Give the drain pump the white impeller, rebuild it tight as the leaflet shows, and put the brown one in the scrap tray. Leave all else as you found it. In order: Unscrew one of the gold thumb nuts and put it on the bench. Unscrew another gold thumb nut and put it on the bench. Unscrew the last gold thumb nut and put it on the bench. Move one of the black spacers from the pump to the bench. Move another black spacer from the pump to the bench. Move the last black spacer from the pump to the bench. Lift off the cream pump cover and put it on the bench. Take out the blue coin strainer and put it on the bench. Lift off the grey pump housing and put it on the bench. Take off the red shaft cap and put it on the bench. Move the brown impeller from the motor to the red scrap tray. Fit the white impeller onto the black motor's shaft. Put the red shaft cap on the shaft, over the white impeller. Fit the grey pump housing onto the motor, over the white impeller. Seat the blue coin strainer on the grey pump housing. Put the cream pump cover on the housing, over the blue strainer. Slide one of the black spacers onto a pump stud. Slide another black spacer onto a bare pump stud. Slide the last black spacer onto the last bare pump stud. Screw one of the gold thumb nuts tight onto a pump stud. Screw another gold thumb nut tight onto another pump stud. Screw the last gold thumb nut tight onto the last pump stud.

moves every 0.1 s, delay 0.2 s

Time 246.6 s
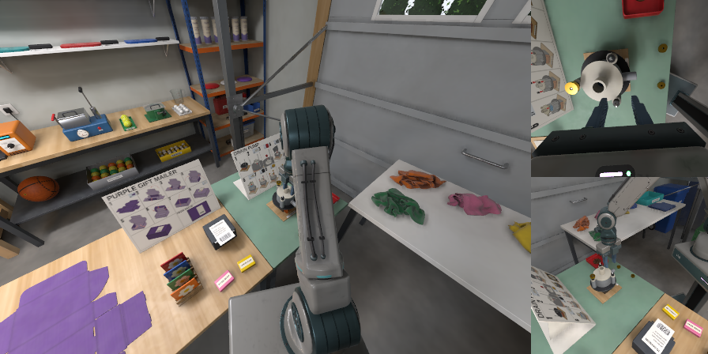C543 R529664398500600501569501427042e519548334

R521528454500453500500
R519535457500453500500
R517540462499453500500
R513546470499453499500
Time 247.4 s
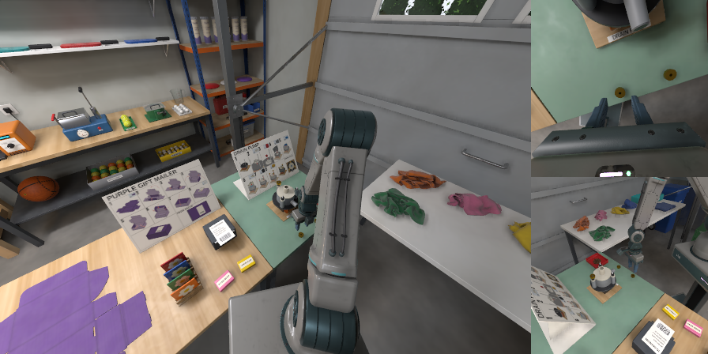C543 R543693367501600501588499547042e540550336

R499507500500494500500
hold
hold
hold
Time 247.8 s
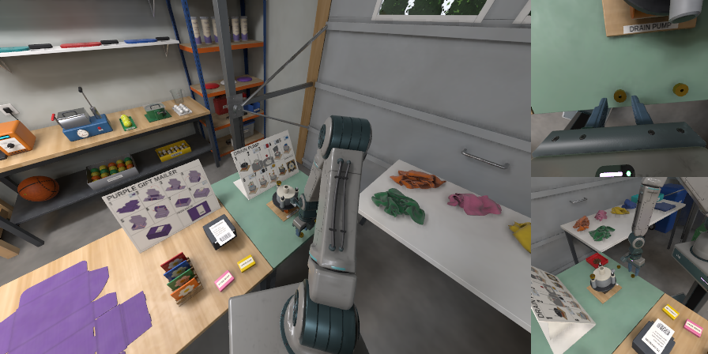C543 R543700366500600501578499563042e543557342

R501504500
R502508500
R502514500
R501517500500500499500
R500517499
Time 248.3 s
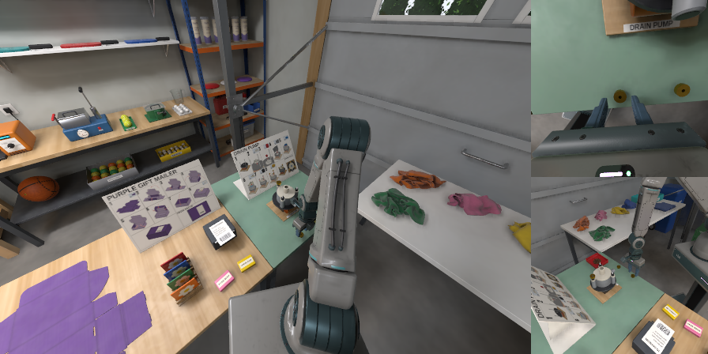C543 R543701366500600501578499563042e543558343

R500512500
R501506500
hold
hold
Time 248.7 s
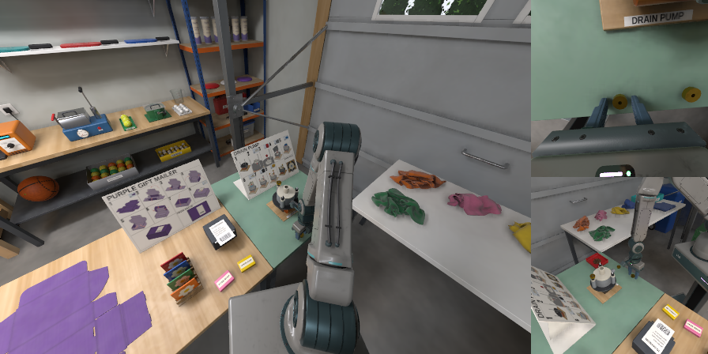C543 R544707366501600501578499563042e542563348

R499500500500500500460
R500500500500500500460
R500500500500500500467
hold
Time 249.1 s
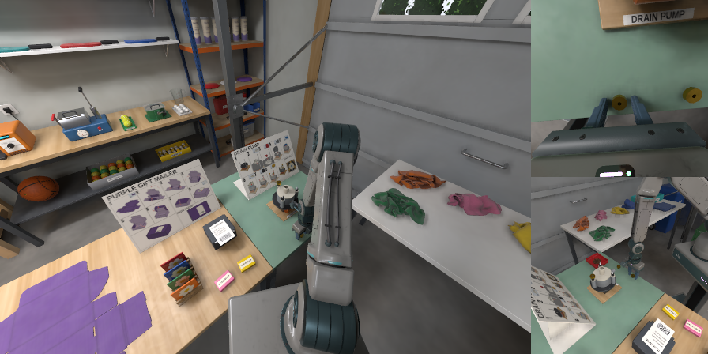C543 R544708366501600501578499563033e542564348

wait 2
R500496500
R500490500500499500500
R498475502500495501500
R496461506500488501500
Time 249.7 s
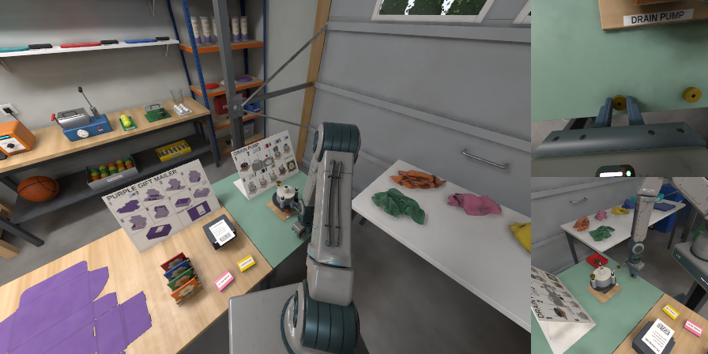C543 R544707366501600501578499563024e542563348

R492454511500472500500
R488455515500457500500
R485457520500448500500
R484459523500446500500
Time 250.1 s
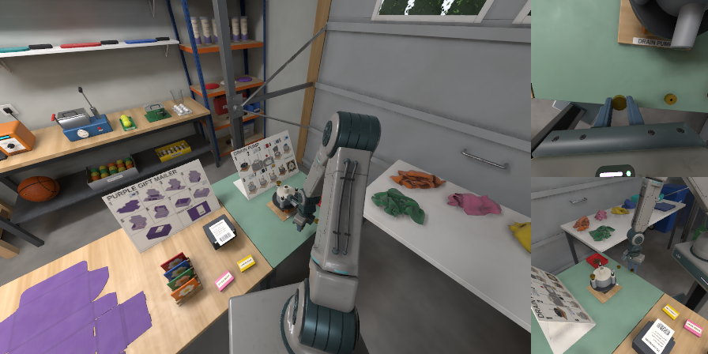C543 R541692369501600501558499582024e544553339

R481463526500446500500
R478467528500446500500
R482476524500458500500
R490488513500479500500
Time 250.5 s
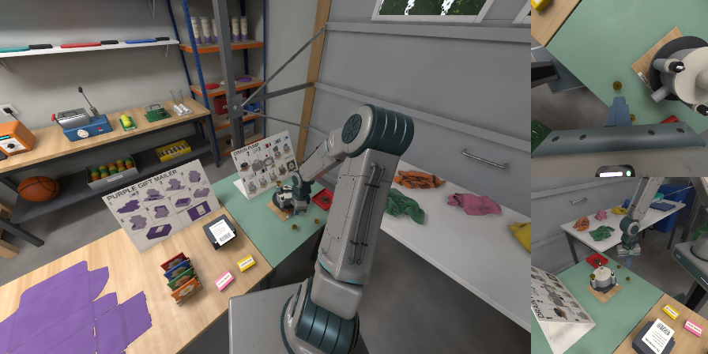C543 R534676378500600501486499599000e551547329

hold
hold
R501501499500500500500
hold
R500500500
